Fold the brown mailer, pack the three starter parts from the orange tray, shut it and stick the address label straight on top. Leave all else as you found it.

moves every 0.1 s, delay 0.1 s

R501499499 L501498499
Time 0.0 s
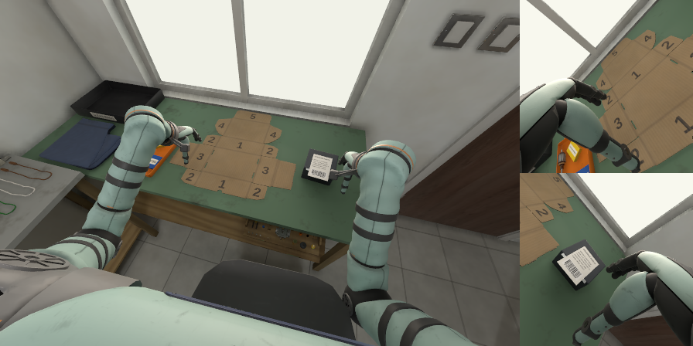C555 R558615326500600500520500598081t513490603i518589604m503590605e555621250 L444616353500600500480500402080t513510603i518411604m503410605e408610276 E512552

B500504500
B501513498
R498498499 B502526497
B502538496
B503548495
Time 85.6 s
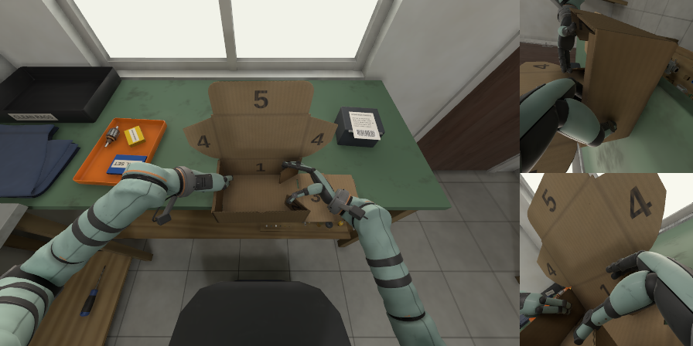C559 R518606307400509497495486599081t514491602i518589604m504588605e581622216 L472615312498583556400502493003t510465601i513449604m504448604e394603249 E500545

L499507500
Rm497500500 L500510500
L501513501
Rm498500500 L501516501e506508492
L501518502e507509492
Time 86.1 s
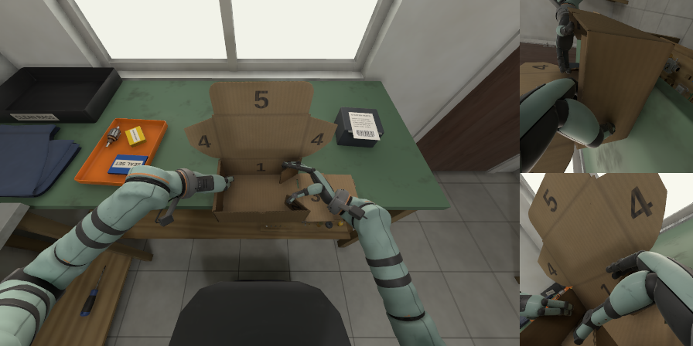C558 R518606308400509497495486599081t514491602i518589604m503590605e581622217 L472617313498582557400503493003t507465601i513450603m504449603e395604248 E500545

L501518502
L502519502
L501518502
hold
hold
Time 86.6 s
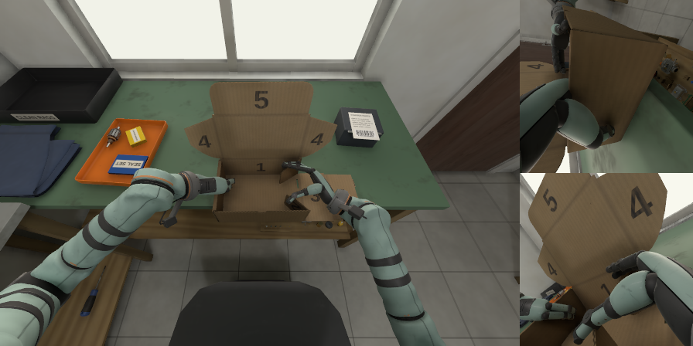C558 R518606308400509497496486599081t514491602i518589604m503590605e581622218 L473620313498583556400503492003t505467601i514452603m504451603e397606247 E500545

hold
Lt509479491i503513494m500505498
Lt503492498i501504499m500502500
Lt501500500i499500500m500500501
L500516503t501500500i498500500m501500500
L499516503m500500499
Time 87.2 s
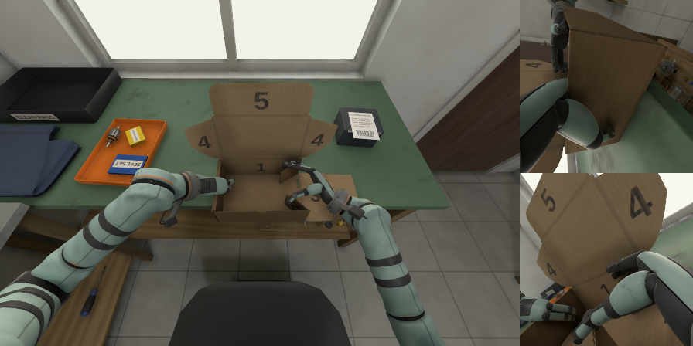C558 R518606308400509497495486599081t514491602i518589604m503590605e581622218 L473620313498584555400502492005t504469602i515452603m504451603e397606247 E500545

Rm499499501 Lm500501499
Rm499499500 Lt508502502i502497501m499497502
Lt510501502i504494502m500496502
Lt509496500i503497501m500498501
L497514504t505490498i502502500m500501500
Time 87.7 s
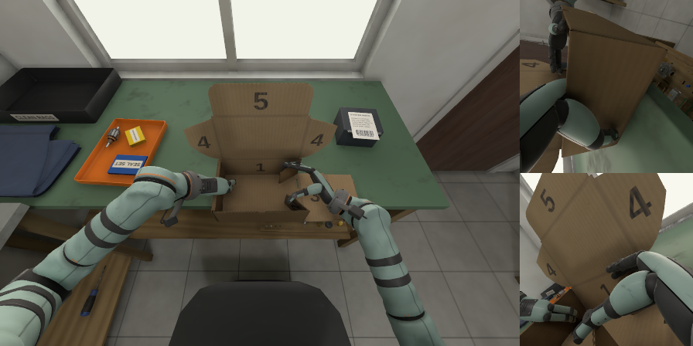C558 R518606308400509497495486599081t514491602i518589604m504589605e581622218 L473621312497585553400501492012t510474604i516449604m503448605e397606248 E500545

Rm498501500 Lt503489497i501505499m500503499
R499500501 L497512504
R500491501 L500501504505502500500t502494498i500499500m500499500
R501482502500499499500t497499501m499500500e506499506 L502487503504503499500t501501500i500494501m500496501
R503480502503498493500t501501502i500499500m501498500 L502472499499503497500t500507501i500492502m500493502
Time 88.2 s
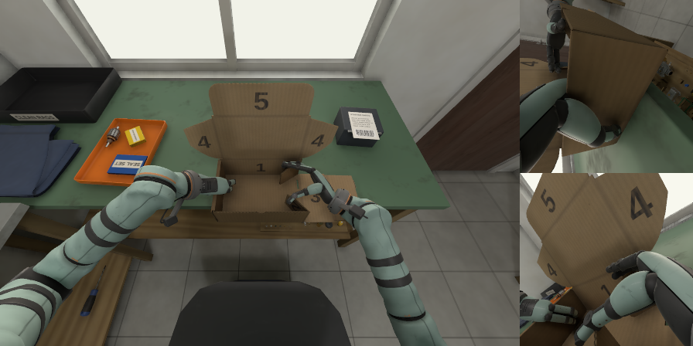C559 R518604307400509496495486599081t510488601i518589604m502589605e583621218 L474619312497585553400500493007t513470603i518451604m503449604e397605250 E500545

R506482499506496487500t503505504i500497501 L502461491493503496500m500495501
R508485497507494485500t502506503m501499500 L501458486489502497500t500512501i500491501m500492500
R507488498506494485500t501513503i499493502m501496500 L499460486487502496500t500514501i500488500m500488500e490471524
R504491499506494485500t501503500i500496500m500495500 L495467493489504491500t500517500i500484500m500484500e490482508
R501494499506495485500t500508501i500494501m500497500 L491473499492504486500t500518500i500482500m500482500e489492494
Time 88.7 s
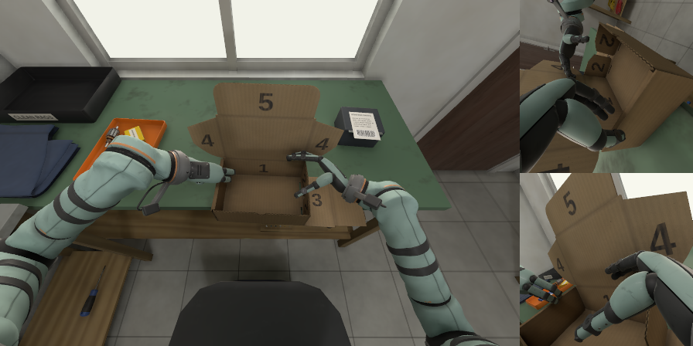C559 R521597307405531491484479596079t512495605i518585605m503587605e593617226 L474602307504591540400506496029t513482605i518440606m503439605e392593260 E500545

R497497497506495486500t500497499i500502499m500499500 L489476500493504484500t500519500i500481500m500482500e490498489
R494498496506495486500t500500499i500497500m500495500 L488476501493505483500t500516499m500484500
R493499496505495486500t500499499i500498499 L488476501493505483500i500491499
R493500496505495487500t500503499m500495500 L489477501494504484500i500496499
R493500496506495487500t500501499i500497500m500495500 L490478502494504484500
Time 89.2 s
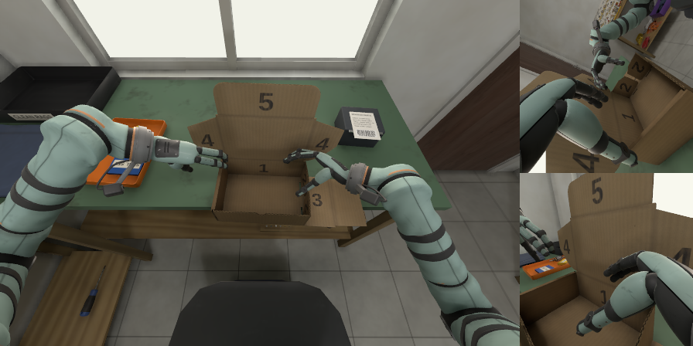C559 R520596305421559487467475591068t513499605i518579606m503580605e602611239 L469586307537590525407537502079t512507604i518415605m503414606e386590255 E500545

R493500495506495487500t500503500i500495500m500495500e502493519 L491479503494504483500
R493499495505495487500t500504500i500495500m500495500e501493520 L492482504493502484500
R493500496505495486500t500505500i500496500m500495500e501491522 L493486506493499485500
R492501496505495486500i500495500m500495500 L495489508492496486500
R492502496505496487500t500504500i500495500m500495500 L496492509491494486500
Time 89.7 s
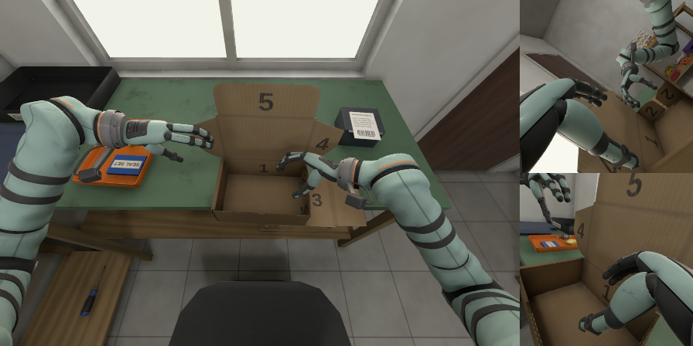C559 R517597303438577487453476585058t513503605i518574605m503574605e603607247 L466577309561578514421561500080t512508604i518413605m503413605e388593253 E500545

R492505496505496487500t500504500i500495500m500495500 L497495509491493486500
R492507496505495487500t500507500i500495500m500495500 L498495510491493486500
R492508497506495487500t500504500i500495500m500495500 L498495511491493487500
R491509497506495488500t500506500i500495500m500495500 L498495511491493487500
R491510497505495488500i500495500m500495500 L498495510491493486500
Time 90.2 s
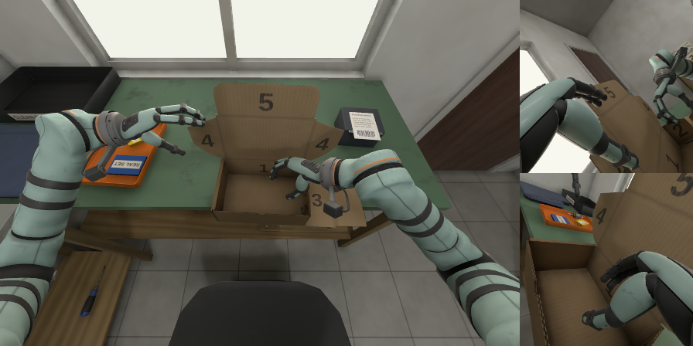C559 R512602302462592493440481577043t513510605i518566605m503566605e600603260 L464573316580560510444579477080t512508604i518413605m503413605e393601249 E500545

R491510498505496487500t500507500i500495500m500495500 L498495510491493486500
R492511499505496487500t500504500i500495500m500495500 L498496510491494486500
R493512500504496488500t500504500i500495500m500495500 L499496509491494486500
R494513502504496489500t500505500i500495500m500496500 L499495509491493487500
R494514504504496490500i500495500m500495500e487503507 L500495510492493487500
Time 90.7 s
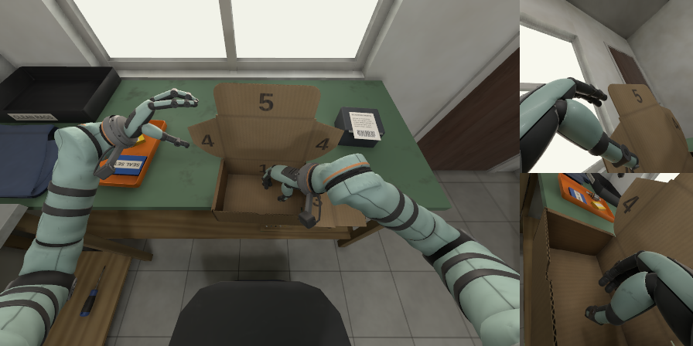C559 R508609302486599500430490571029t513517605i517558605m504558605e594601268 L463570322592538512470585457080t512508604i518413605m503413605e400608246 E500545

R494515505504496490500t500505500i500496500m500496500 L506495508493494488500
R495515505504496490500t500505500i500496500m500496500 L512496506494495491500
R496515503503497493500t500505500 L509497503496497495500
R498515501503499495500m500499500
R499515498t501508498i500494498m500496499
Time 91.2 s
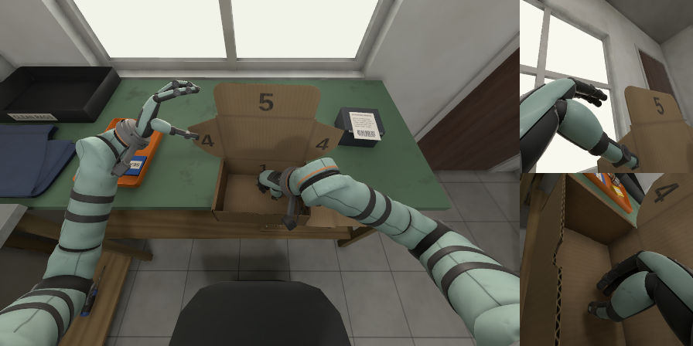C559 R506619305502600506425498566017t513524605i517553605m504553605e589603269 L466568326596524517489583445080t512508604i518413605m503413605e404611245 E500545

R500514496t500502500i500499500m500499500
R501509497i500501500
hold
Rm500501500
R500504500t501496501
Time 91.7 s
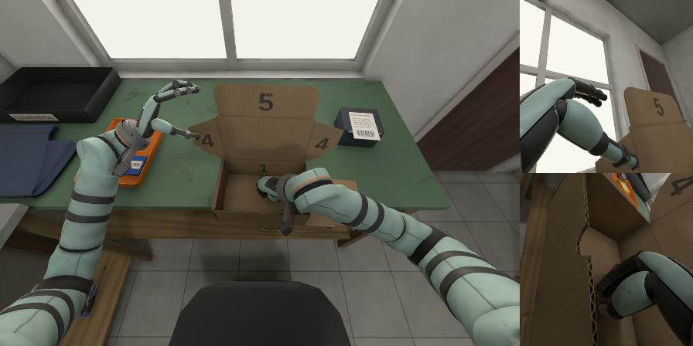C559 R506623304503600507425498566009t512529604i517550605m504551605e589605268 L466568326596524517488583446080t512508604i518413605m503413605e405611246 E500545

Ri501503501
Rt501496501
Rt501495502 L508499500501501500500
Ri501504501 L521499501501502500500
L529498502500503500500
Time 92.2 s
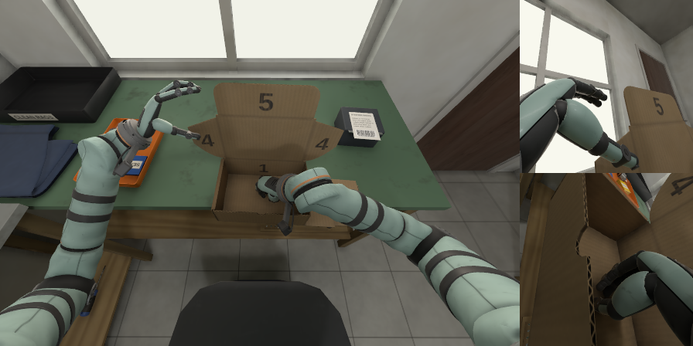C559 R506623304504600507425498566010t512528604i518551605m504552605e589604268 L468569326596524516488583446080t512508604i518413605m503413605e405612246 E500545

Ri500504501 L531498502500504500500
Rt501494501i500503501 L526499501503503500500t500501500
L516499499508501500500
Rt502493501 L508499496513499500500i500499500m500499500
Rt502493502 L502499495516499500500
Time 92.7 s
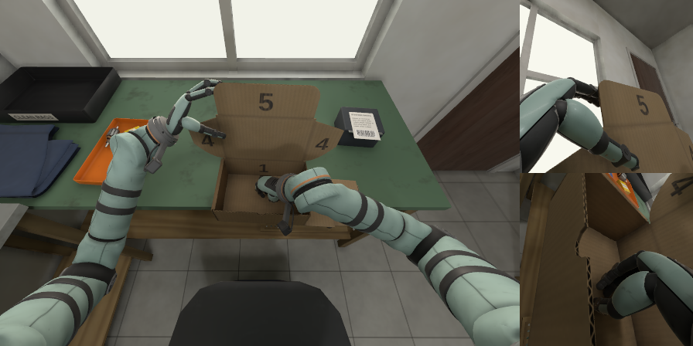C559 R506622304503600507425498566012t512528604i518552605m504552605e589604268 L482568327596523514486588454080t512509604i518413605m503413605e416614251 E500545

Ri500503501 L500499495517499500500
L500499496517498500500
Rt502493502i499503501 L500499494517498499500
Rt502492502 L501499491518499499500
L501500489519500500500i500501500
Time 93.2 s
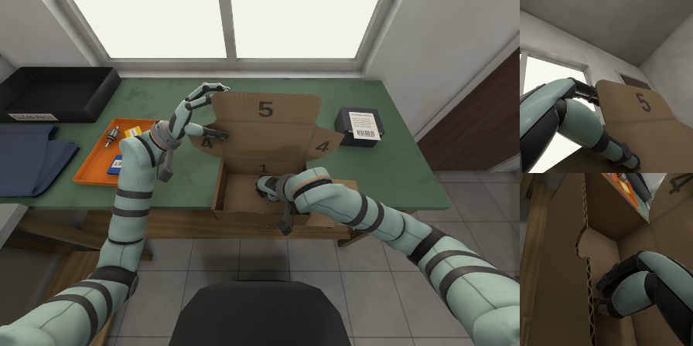C559 R506622304503600507425498566011t512528604i518552605m504552605e589604268 L482568324596516523487598484080t515509604i517412605m503412605e425618250 E500545

Rt503491502 L500500489518501500500
L500501490518501499500i501502501
L501502491519501499500t495489502i501507502m500504500
L501503492520501500500t495476503i501516503m500509500
Rt503491501i501502501 L502504493520501500500t495459501i501528502m500516500
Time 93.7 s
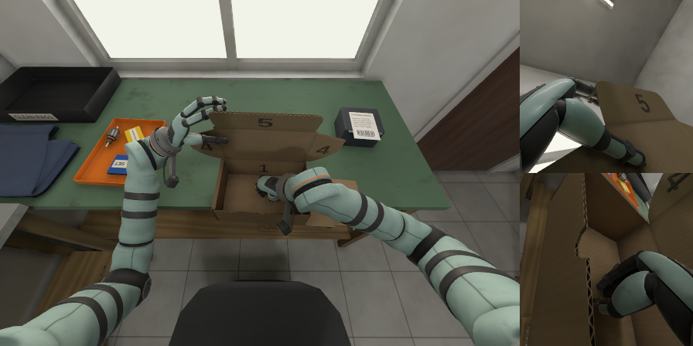C559 R506622305504600507424498566012t512528605i517552606m504552605e589604268 L481569318596507526488598518080t521508604i516414605m503414605e430619249 E500545

Rt504490501 L502504494519501500500t494457499i501529500m500515499
L502505496519502501500t494471496i501520498
L501506497519502501500t494486494m500507499
L501506497517502502500t495506499i501500499m500501500
L500506498515501502500t496511501i501498500m500498500
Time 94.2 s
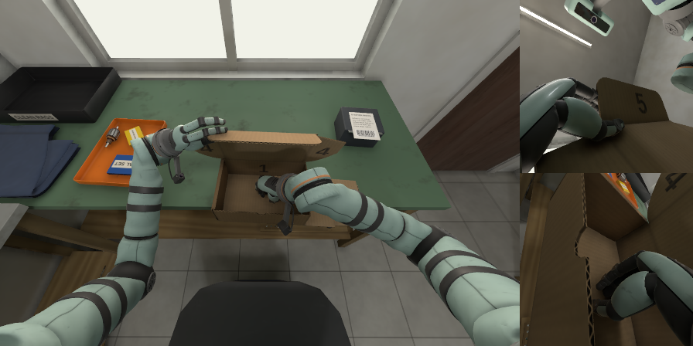C559 R506622305503600508425497566015t514525604i518552606m504552605e589605268 L481571316597500525488587548019t518466603i516438606m503431605e431618252 E500545

Rt502495501i500502500 L500506498515501502500t496520503i501493500m500495500
L500506499514501503500t495518502i501497500m500502501
Rt500497501i500500499 L500506500513501503500t495523502i501493500m500499501
Rt500504499i500496498m500498499 L500506501513502503500t494517501i502500500m500504501
Rt500510498i500492498m500497499 L500506501513501503500t494520500i502498500m500499500
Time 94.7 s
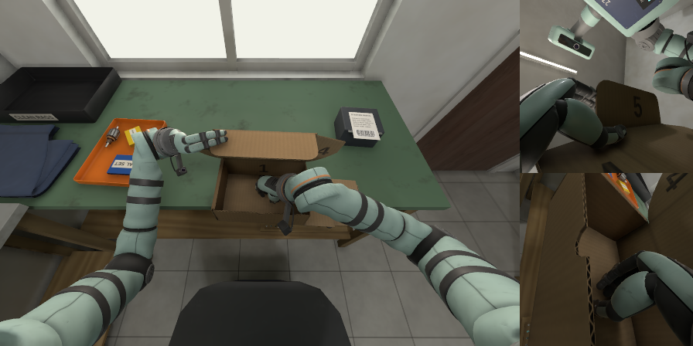C559 R506622305503600507425498566016t514524604i518553606m504552605e589604268 L481574314597497523486571569035t517478604i515431605m503430605e430616256 E500545

Rt501515495i499490497m500495498 L500505501513500504500t494514499i502503500m500502500
Rt501517494i499491497 L500505501512500504500t494513499i502504500e499495508
Rt501513496i500495498 L500505502511500504500t498500500i502500500m500501500e502496508
Rt500492504i501509503m500504502 L500504502512500504500t501486499i502506500m500503499e501496507
Rt500490504i501512504m500505502 L500503500510500504500t502472494i501514498m500508498
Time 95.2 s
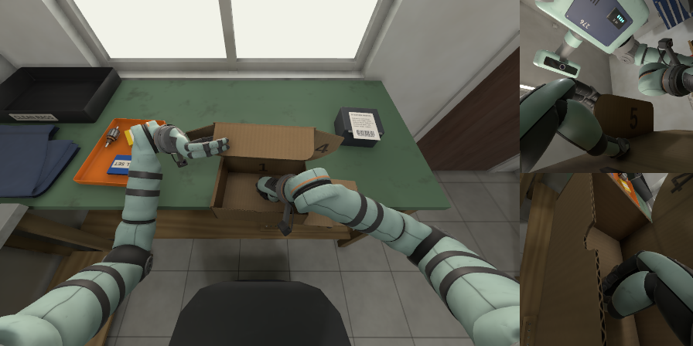C559 R506623304504600507425498566000t513535601i517543602m504547603e589605268 L481577315597497522482550584046t512490604i516429605m503431606e429614260 E500545

Rt500488504i501513504 Lt503463488i501523496m500512497
Rt500487503i501512503m500503501 L500500500t500508501i501503500m500500501
Rt500487503i501512503
Rt500487503i501512503 L499499500497500500500t498526506i501491501m500493502
Rt500487503 L499497500492500498500t499515501i501493500m500495500
